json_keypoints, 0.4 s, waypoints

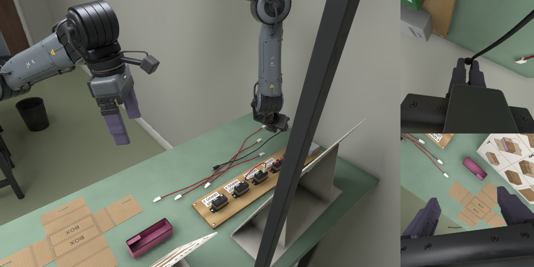R 374 78 370, 10 14 -99, 95 -32 5, 94. L 110 689 69, -27 71 -65, -83 -51 -21, 10. Base. Camera 878 81 708, -76 25 -60, 29 96 2
{"right": {"points": [362.9, 61.6, 488.7, 320.4, 96.3, 367.7, 428.3, 60.0, 373.0]}, "left": {"points": [141.6, 604.2, 147.3, 96.9, 681.3, 65.6, 122.1, 696.7, 71.9]}, "base": [0.0, 0.0, 0.000]}

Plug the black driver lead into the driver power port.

{"right": {"points": [363.0, 62.1, 488.8, 320.5, 96.5, 367.8, 428.3, 60.0, 373.2]}, "left": {"points": [148.2, 623.1, 203.0, 119.8, 677.6, 99.4, 131.3, 692.6, 106.1]}}
